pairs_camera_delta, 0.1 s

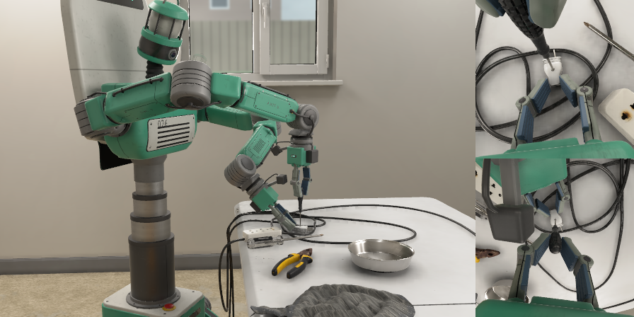R 182 97 1430, 1 99 15, 69 -12 72, 16. L 155 193 1455, 68 73 -4, -22 15 -96, 17. Base. Camera 1168, -1 -99 -15

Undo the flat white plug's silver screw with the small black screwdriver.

R: position x=+1 y=+3 z=+1 rotation rx=-0.3 ry=-28.7 rz=-4.3 grip=-9 | L: position x=+0 y=+0 z=+0 rotation rx=+0.0 ry=+0.0 rz=+0.0 grip=-7 | base forward=+0 left=+0 turn_left=+0.0
